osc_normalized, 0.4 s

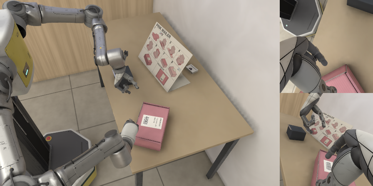R 540 -296 971, 4 48 -88, 55 72 42, 34, tips 13 16 134, 16 86 136, 7 47 80, -11 44 71. L 611 -52 990, 65 -35 -67, 64 -22 74, 34, tips 13 -16 134, 16 -86 135, 6 -47 80, -11 -43 71. Base. Camera 483 -850 1884, 14 64 -75, 98 -21 0

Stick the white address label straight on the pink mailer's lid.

done
